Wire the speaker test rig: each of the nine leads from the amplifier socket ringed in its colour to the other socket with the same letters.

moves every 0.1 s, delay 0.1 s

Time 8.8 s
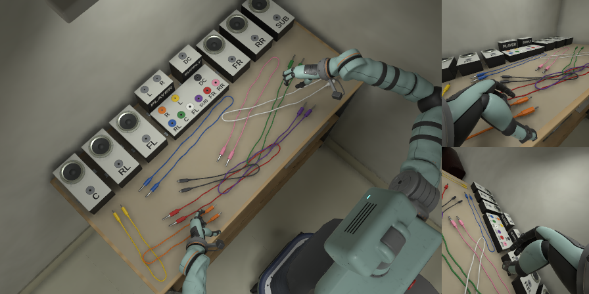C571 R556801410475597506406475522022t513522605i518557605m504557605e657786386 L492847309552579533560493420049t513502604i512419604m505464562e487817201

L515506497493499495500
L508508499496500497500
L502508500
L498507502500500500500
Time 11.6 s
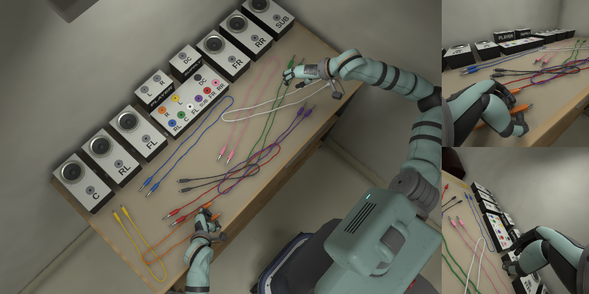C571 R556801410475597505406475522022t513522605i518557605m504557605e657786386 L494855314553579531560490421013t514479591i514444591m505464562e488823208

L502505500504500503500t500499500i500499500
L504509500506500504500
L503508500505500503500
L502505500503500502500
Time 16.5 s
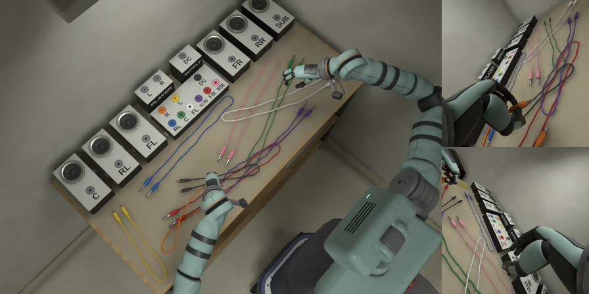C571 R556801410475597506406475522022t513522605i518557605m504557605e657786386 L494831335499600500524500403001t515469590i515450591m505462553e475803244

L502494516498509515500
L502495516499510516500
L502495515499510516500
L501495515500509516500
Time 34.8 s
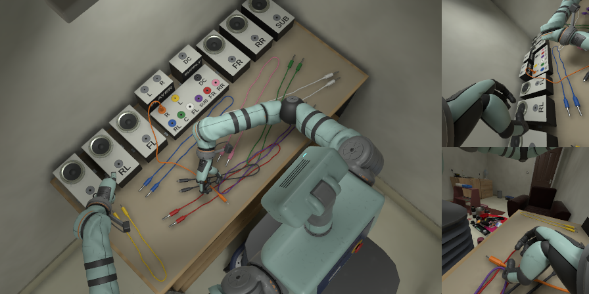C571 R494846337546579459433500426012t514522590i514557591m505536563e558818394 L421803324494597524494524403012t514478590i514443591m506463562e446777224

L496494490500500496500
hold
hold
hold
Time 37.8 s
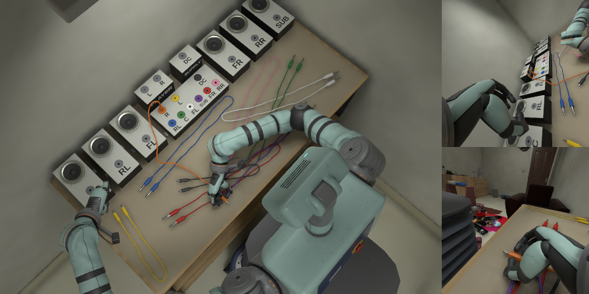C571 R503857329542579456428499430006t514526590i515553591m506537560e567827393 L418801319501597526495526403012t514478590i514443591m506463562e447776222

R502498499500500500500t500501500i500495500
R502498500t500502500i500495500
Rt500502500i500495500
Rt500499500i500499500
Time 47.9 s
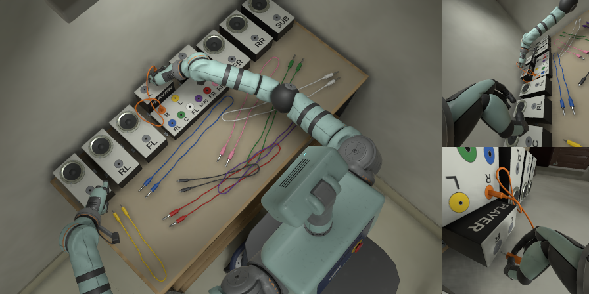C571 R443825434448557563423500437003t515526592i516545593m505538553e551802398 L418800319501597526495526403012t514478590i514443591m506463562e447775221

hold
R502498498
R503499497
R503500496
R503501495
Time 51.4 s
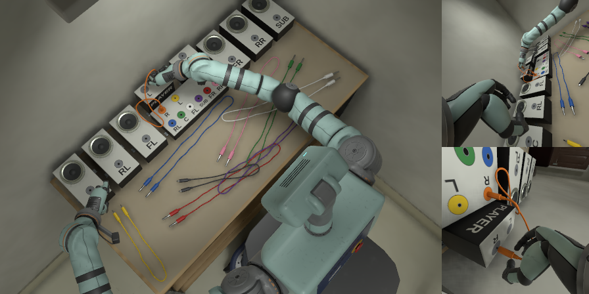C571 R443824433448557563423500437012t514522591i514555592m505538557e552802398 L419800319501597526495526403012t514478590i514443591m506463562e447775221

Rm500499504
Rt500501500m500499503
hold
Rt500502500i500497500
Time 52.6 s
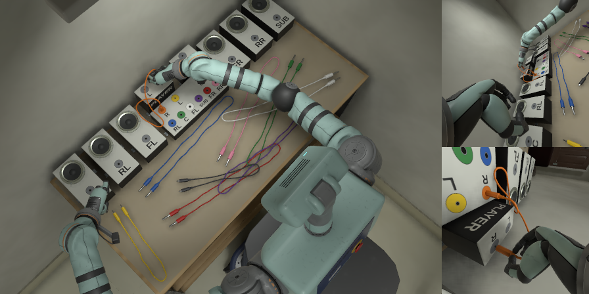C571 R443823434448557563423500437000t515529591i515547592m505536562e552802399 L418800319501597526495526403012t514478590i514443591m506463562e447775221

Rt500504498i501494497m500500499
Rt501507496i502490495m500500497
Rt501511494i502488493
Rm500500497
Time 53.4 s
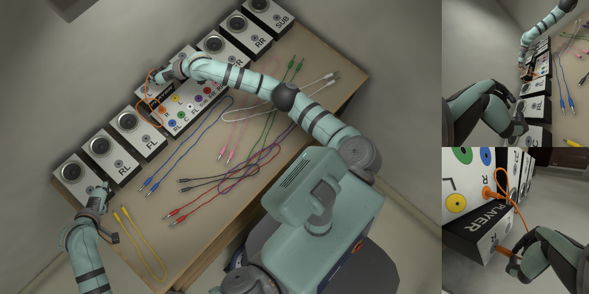C571 R443823434448557563423500437000t514530590i515547593m505536557e552802399 L418800319501597526495526403012t514478590i514443591m506463562e447775221

Rm500500497
Rt502513493i503485490
Rt504520488i505480484m500501498
Rt504521486i505479482
Ri505478482m500501499
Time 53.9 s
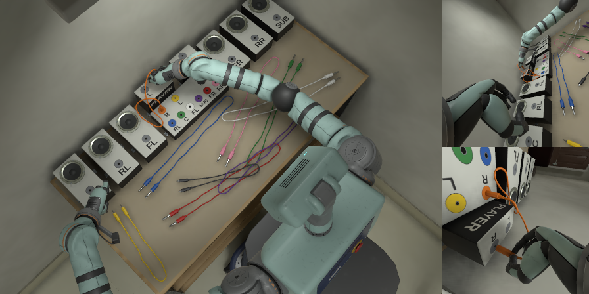C571 R443823434448557563423500437000t514531590i515547593m505537554e552802399 L418800319501597526495526403012t514478590i514443591m506463562e447775221

Rt504521486
hold
hold
Ri506477480
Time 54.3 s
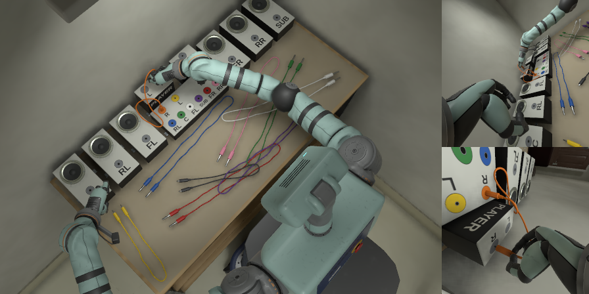C571 R443823434448557563423500437000t514532590i515547594m505538553e552802399 L418800319501597526495526403012t514478590i514443591m506463562e447775221

R502499500
R502502499
R503505499
R503508500
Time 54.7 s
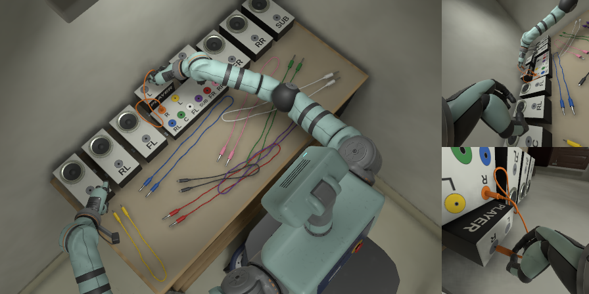C571 R443823433448557563423500437000t514532589i515548594m505538553e552802398 L419800319501597526495526403012t514478590i514443591m506463562e447775221

R503509501
R502509500
hold
hold
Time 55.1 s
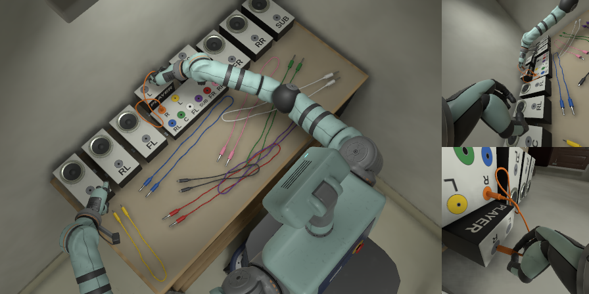C571 R443824433448557563423499437000t513534588i515548594m505538553e552802398 L419800319501597526495526403012t514478590i514443591m506463562e447775221

hold
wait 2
R502506500t505518489i506477480
R502503500t503510494i504484487m500499503
R502501499501500500500t502498500i501498495m500498506
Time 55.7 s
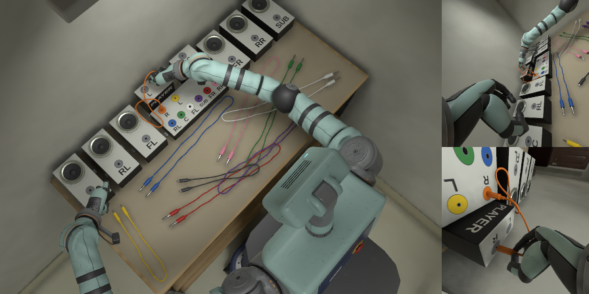C571 R443824433448557563423499437000t513534588i515548594m505538553e552802398 L419800319501597526495526403012t514478590i514443591m506463562e447776222

R502499499t501491503i499506498m500500507
Rt501490503i499508498m500500506
Rt502490503i499508499m500501505
R502496500t501495501i500503500m500500504
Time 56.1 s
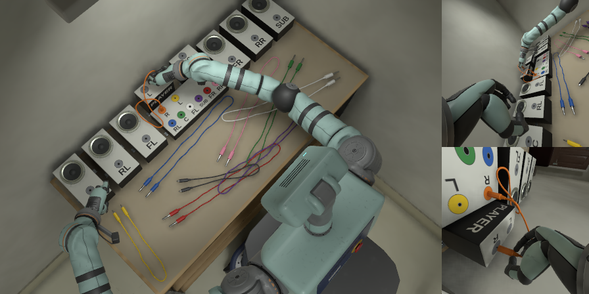C571 R443824434448557564423500437006t514526590i515553592m505537560e552803399 L418800319501597526495526403012t514478590i514443591m506463562e447775221

R501495500500500500500t500499500m500500504
R501495500t500501500
R502497499
Rm500501500
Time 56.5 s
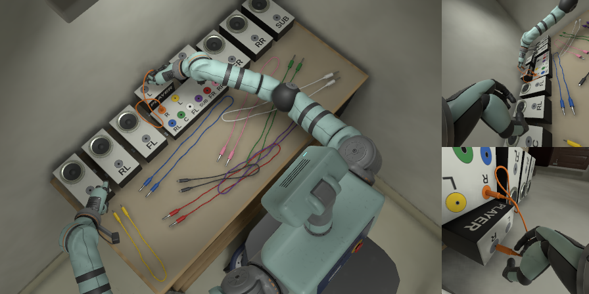C571 R443823434448557564423500437010t515523591i515555592m505536564e552802398 L419800319501597526495526403012t514478590i514443591m506463562e447775221

hold
Rt500502500i500497500m500500499
Rt500504500i500495500m500500499
Rt500504500m500500499
Ri501495500m500500499
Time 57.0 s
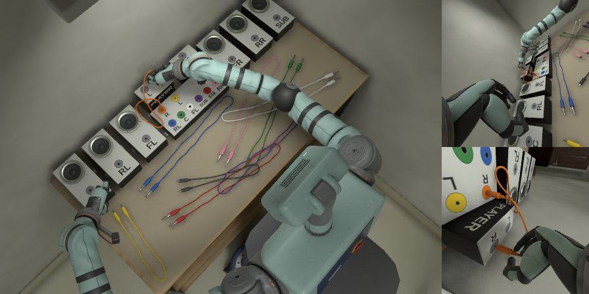C571 R443823434448557564423500437006t515526591i515552592m505537563e552802399 L418800319501597526495526403012t514478590i514443591m506463562e447775221

Rt500502500i501495500
Rt500502500i501497500
Rt500502500i500501500
Rt500503500
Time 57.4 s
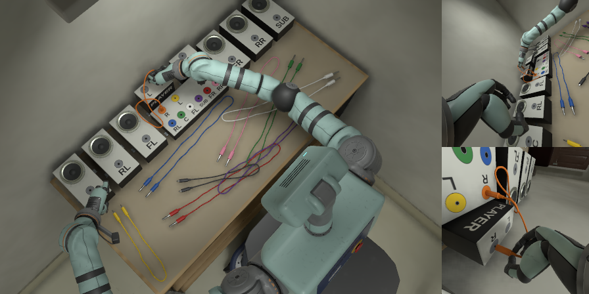C571 R443823434448557564423500437001t515529591i516549592m505537563e552802399 L419800319501597526495526403012t514478590i514443591m506463562e447775221

Rt500504500
Rt500505500
hold
Rt500500499i500499499
Rt500502498i500495498m500500499
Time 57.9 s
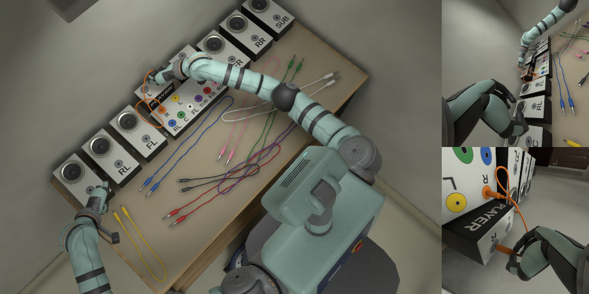C571 R443823434448557564423500437000t515533591i515550592m505537563e552802399 L419800319501597526495526403012t514478590i514443591m506463562e447775221

Rt501504497i501494497m500500497
Rt500503498i500496498
Ri501496498m500500497
Rt501504498m500500497
hold
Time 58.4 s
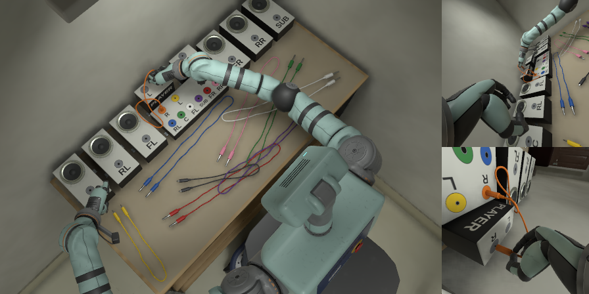C571 R443823434448557564423500437000t515533590i515548591m506537559e552802399 L418800319501597526495526403012t514478590i514443591m506463562e447775221

Rm500500497
hold
Rt500501499i500498499m499500500
Rt500495500i500503500m500500504
Rt500491501i499506500m500500505
Rt500491501i499507500m500500505
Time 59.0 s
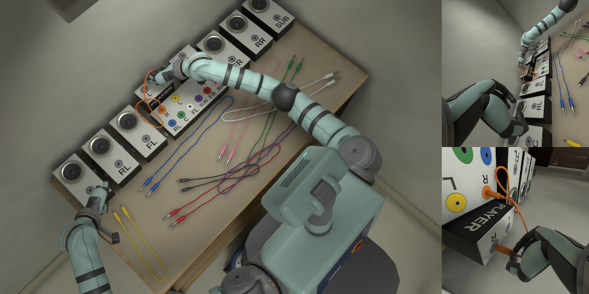C571 R443823434448557564423500437000t515531590i516549591m505537558e552802399 L418800319501597526495526403012t514478590i514443591m506463562e447775221

hold
Ri500502500
Rt500499500
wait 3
R501498501499500499500
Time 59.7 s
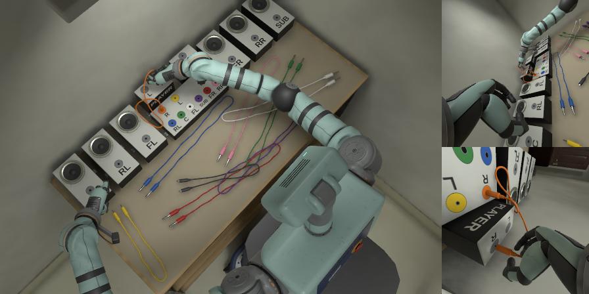C571 R443823434448557564423500437009t515524591i515555591m505537562e552802399 L418800319501597526495526403012t514478590i514443591m506463562e447775221

R500498502
hold
hold
hold
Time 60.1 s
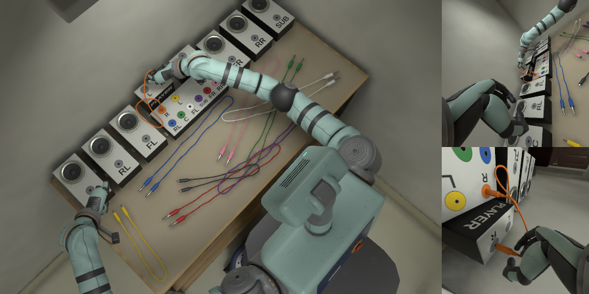C571 R442823434448558563423500437009t515524591i515555591m505537562e551801398 L418800319501597526495526403012t514478590i514443591m506463562e447775221

Rt500505500i500496501
hold
Ri500495500
Ri501494500
Ri501494500
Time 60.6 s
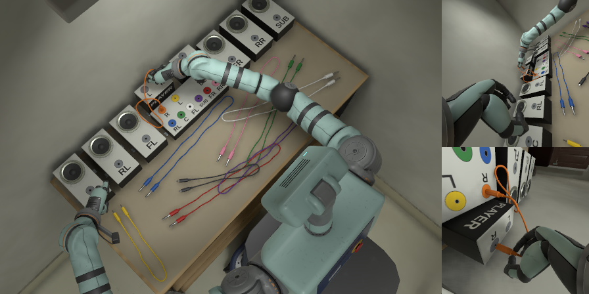C571 R443823434449558563423500437003t515528591i515551592m505537562e551801398 L418800319501597526495526403012t514478590i514443591m506463562e447775221

Rt500501500i501495500
Rt500502499i500500499
Rt500504500
hold
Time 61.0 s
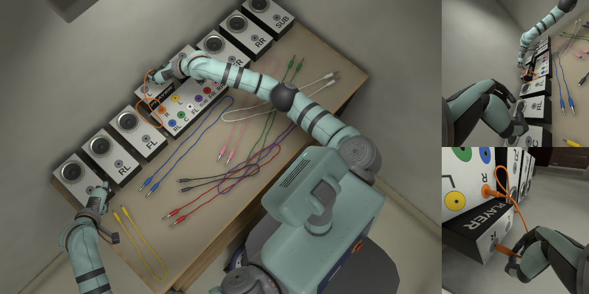C571 R442823434449558563423500437000t515530590i516548592m505537562e551801398 L418800319501597526495526403012t514478590i514443591m506463562e447775221

Rt500504500
Rt500501499i500497499
Rt501504497i501493497m500500498
Rt501506496i501491496m500500497
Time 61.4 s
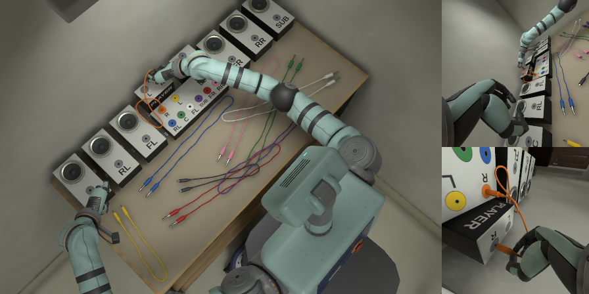C571 R443823434449558563423500437000t514532591i515549592m505537562e551801398 L419800319501597526495526403012t514478590i514443591m506463562e447775221

Rt501505497i501493497
Rt501504498i501495498m500500497
hold
Rm500500497
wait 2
R503501499t501507496i501492496m500500498
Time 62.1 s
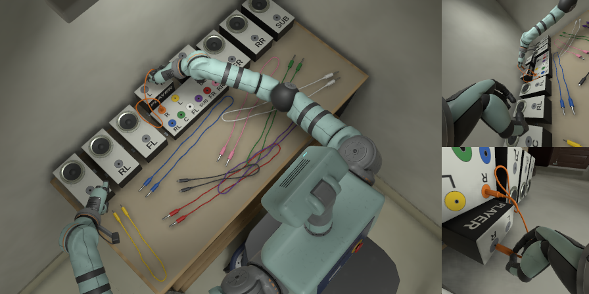C571 R442823434449558563423500437000t515532590i516547592m505537556e551801398 L418800319501597526495526403012t514478590i514443591m506463562e447775221

R504503499t501510494i502490494m500500498
R504506499t502511493i503488493m500500498
R503510500t502514492i503486492m500501498
R501512501t503516490i504484490
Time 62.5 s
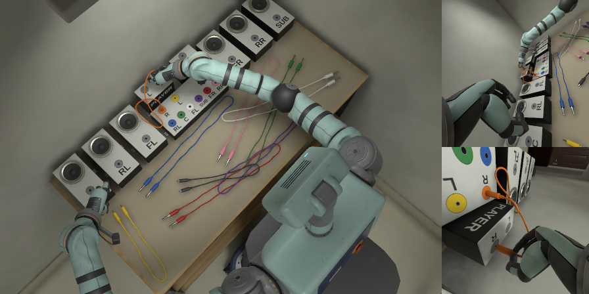C571 R443823434448557563423500437000t515532590i515547591m505537554e551802398 L419800319501597526495526404012t514478590i514443591m506463562e447775221

R501513502t503518488i504482487
R501511502t504520486i505480485
Rt504522484i505479483
hold
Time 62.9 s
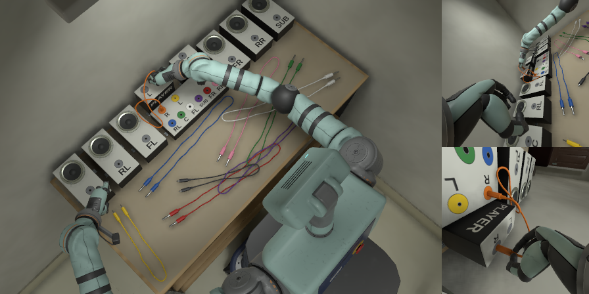C571 R443824434448557563423499437000t514533590i515547592m505538553e551802397 L419800319501597526495526404012t514478590i514443591m506463562e447776222

hold
R502507501t504519486i505481485
R502504501t502508494i502491493m500499504
R502502500500500500500t501495500i500504499m500500506
R502499499t500489502i499509500m500499508
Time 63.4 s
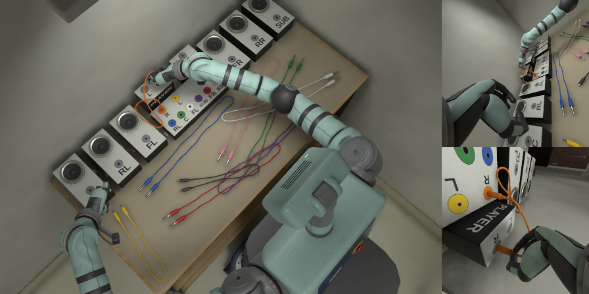C571 R443824434448558563423500437000t514533590i515548591m505537554e551802398 L419801319501597526495526403012t514478590i514443591m506463562e447776222

Rt500487503i499511501
Rt500489501i499510501m500499503
Rt500496499i499503500m500500502
Rt500500499
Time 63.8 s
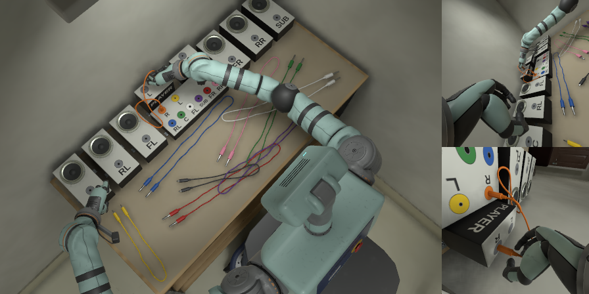C571 R443825434448558563422499437012t514522592i515558591m505536561e552803398 L418800319501597526495526403012t514478590i514443591m506463562e447775221

Ri500498500
R502498500 L501500500t499504500i499496500
R502497500 L501503499500502502500t499509500i499491500
R503495499 L502507498499505503500t498514502i498486503
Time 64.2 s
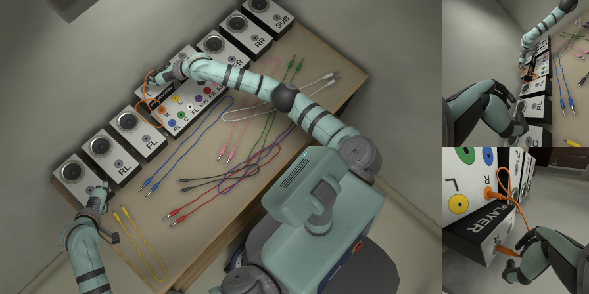C571 R443824434448558563423499437012t514522591i514557591m505536562e552802398 L418800319501597526495526403013t514479590i514443591m506463562e447775221

R504492496 L502513497498508506500t499516508i499483509
R507490493 L501519495497511508500t500516512i500486512
R511489489 L501523495497513509500t500511511
R515488486499500500500 L501524495498514510500i500495505
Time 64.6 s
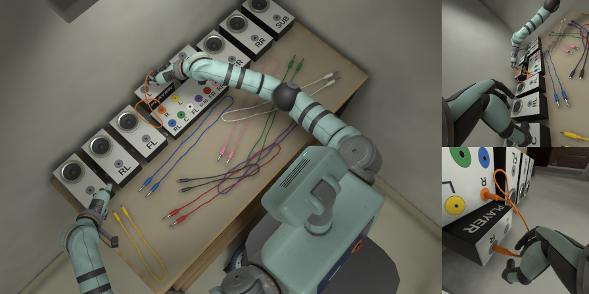C571 R444822433448558563422500437012t514522591i514557591m505536562e553802399 L418807318496597523482522404040t513495598i512424600m506463562e447778221

R520487486496502500500 L501524494499514511500i500498502
R525487489492504499500 L501524494499514511500t500501501e499512503
R529487493488505498500 L501525494499514510500
R532489496485506498500 L501525494500514510500
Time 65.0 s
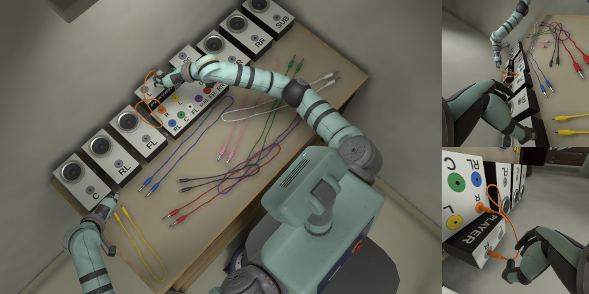C571 R452817427450562561421496439012t514522591i514557591m505536562e562804404 L418818315486596523459516410048t513501604i513419605m506463562e447784222

R534489497483507499500 L501525494501514510500
R534489498483507499500 L501525494502514510500
R534488498484506499500 L501526494502514511500
R534488498483506500500 L500527493503515511500
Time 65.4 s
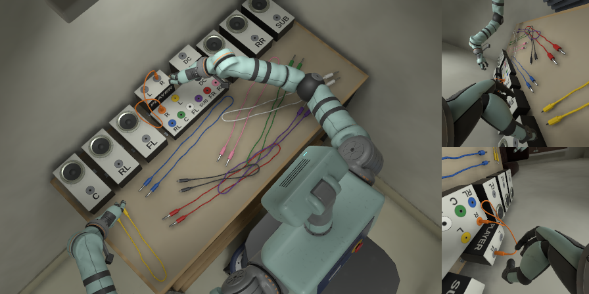C571 R466813425458576550415485450012t514522591i514557591m505536562e573804409 L417830313477593529438509422049t513502604i513419605m506463562e448791221

R534489498483505501500 L500526493503514509500
R534489498484505501500 L501523494503513508500
R534489498484504502500 L501517496502510506500
R534490498484504502500 L501510497502506504500
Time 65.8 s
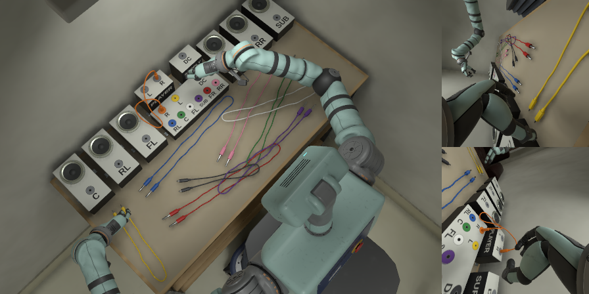C571 R481809423460585534411474462012t514522591i514557591m505536562e586803412 L417842311471587539422503437049t513502604i513419605m506463562e450800221

R535490498484504503500
R535489498484503503500e531502499 L501499499500500501500
R535489498484502504500
R534489498485502505500
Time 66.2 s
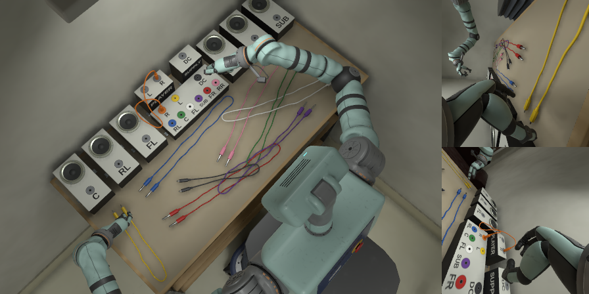C571 R496805422458589516411463475012t514522591i514557591m505536562e601802413 L417845310470586542419501442049t513502604i513419605m506463562e451802221

R532490498486502505500
R530491499487502504500
R523493499490501503500
R514495499494500502500
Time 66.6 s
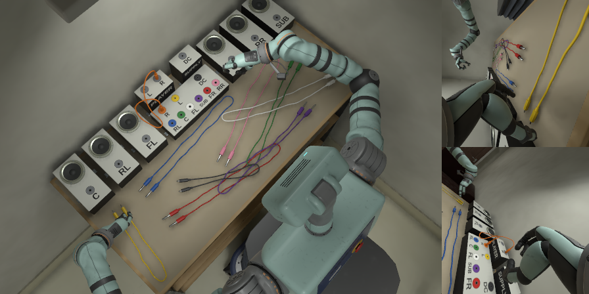C571 R509801420452588498413452487012t514522591i514557591m505536562e615803411 L417845310470586542419501442049t513502604i513419605m506463562e451802221

R506497499 L500499500
hold
hold
hold
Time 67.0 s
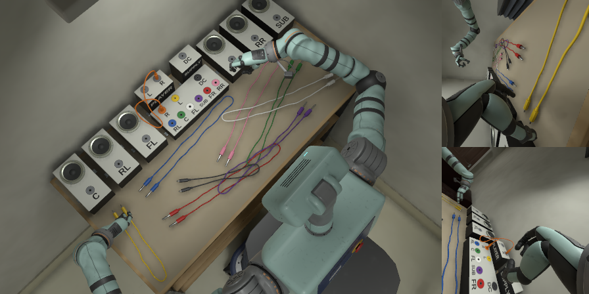C571 R513800420451587494414450489012t514522591i514557591m505536562e618803410 L416845310470586542419500442049t513502604i513419605m506463562e451802221

R502498500500500501500
hold
L498499500499501502500
R500499499 L494500500497501504500
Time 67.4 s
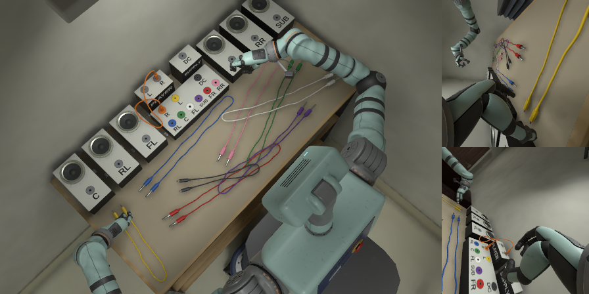C571 R513800420450586494414450489012t514522591i514557591m505536562e619803409 L416845310470586542419500442049t513502604i513419605m506463562e451802221

L490502501495501507500
L486505501493501510500
L488507501494500509500
L494508501497500505500
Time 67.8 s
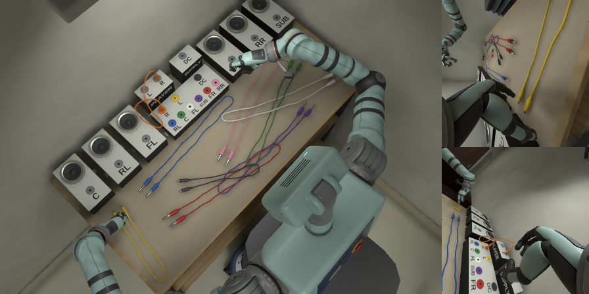C571 R513800420450586494414450489012t514522591i514557591m505536562e619803409 L411847311461585535419486444049t513502604i513419605m506463562e449802224

L499508500499500502500
L503508500
L507506503
L511502507
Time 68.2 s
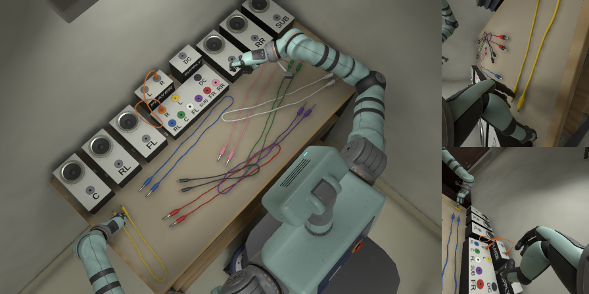C571 R513800420450586494414450489012t514522591i514557591m505536562e619803409 L410851311458584534419483444049t513502604i513419605m506463562e449803225

L512500507
L510499505
L506498503
hold
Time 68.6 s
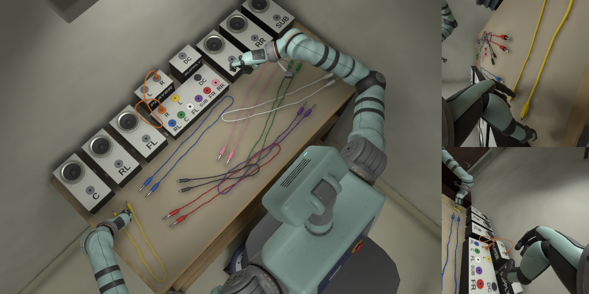C571 R513800420450586494414450489012t514522591i514557591m505536562e619803409 L414852314458584534419483444049t513502604i513419605m506463562e449804226

hold
hold
hold
hold
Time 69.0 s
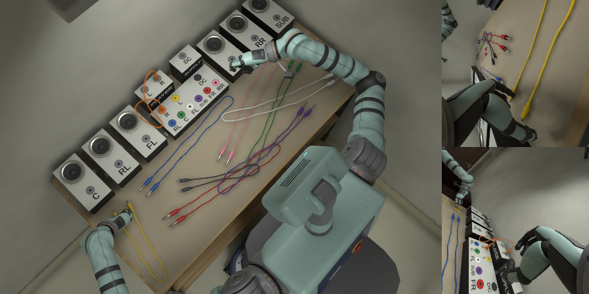C571 R513800420450586494414450489012t514522591i514557591m505536562e619803409 L414852314458584534419483444049t513502604i513419605m506463562e449804226

Lt500497497i500504495
L501499500t500493492i500510488
L500500500500500499500t500489487i500511487
L500500500501500499500t500489489i500510491
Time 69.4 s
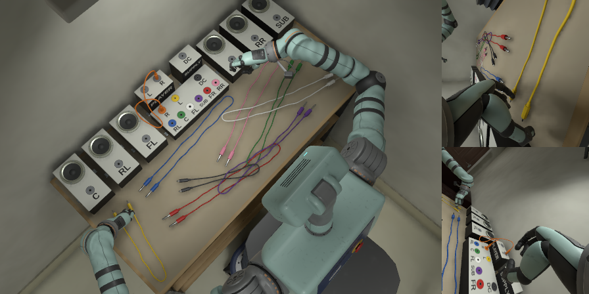C571 R513800420450586494414450489012t514522591i514557591m505536562e619803409 L415852314459584534419483444039t513497600i513428598m506463562e449804226

L500499500501500499500t500490493i501510497
L500499499501500499500t500491497i501510499
L500499499501500499500i501505500
L500500500501500499500i501505499
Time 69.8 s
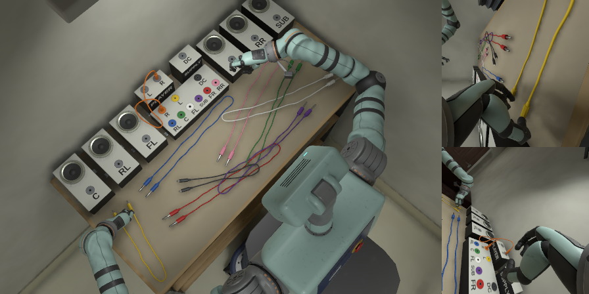C571 R513800420450586494414450489012t514522591i514557591m505536562e619803409 L414852314460585535419485444021t513485591i514439592m506463562e449805226

L500500500501500499500i500503500
L500500500501500499500i500503500
L500500500501500499500t501498500
Lt501496500
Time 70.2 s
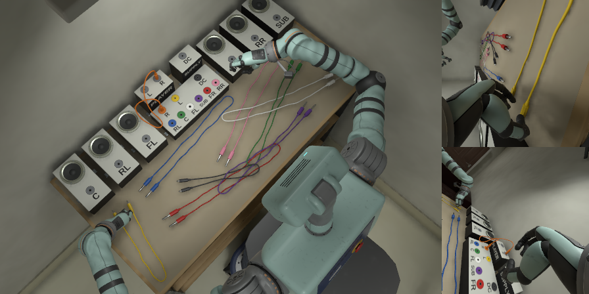C571 R513800420450586494414450489012t514522591i514557591m505536562e619803409 L414853315462585536419487443017t513482591i514443592m506463562e449806227

L501499500500500499500t500499499i500502499
L500499500501500498500t500496499i501505498m500500498
L500500500t500500499i500501500m499500500
L500501500501500498500t500497499i500503499m500500499
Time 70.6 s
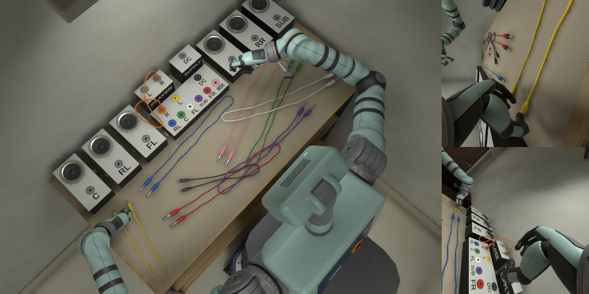C571 R513800420450586494414450489012t514522591i514557591m505536562e619803409 L414853315464585537418490443012t514479590i515446591m506463561e449807227

L498503501503500496500t500499501i499497501m500500501
L497505502504500494500
L498506501503500495500
L499504500502500497500
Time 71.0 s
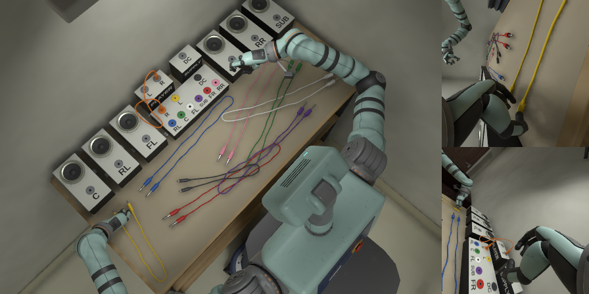C571 R513800420450586494414450489012t514522591i514557591m505536562e619803409 L413856316469586541418498443012t514477591i514444591m505463562e450809229

hold
L501499500
hold
hold
